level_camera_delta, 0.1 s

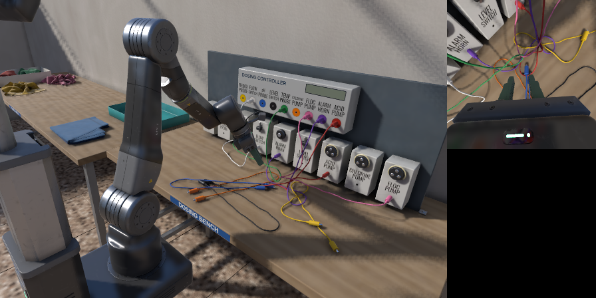R 137 499 972, 52 85 3, 3 1 -100, 30. Base. Camera 615, 1 43 90, 100 -1 0

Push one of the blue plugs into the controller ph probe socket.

R510542488499510501500 B500500500
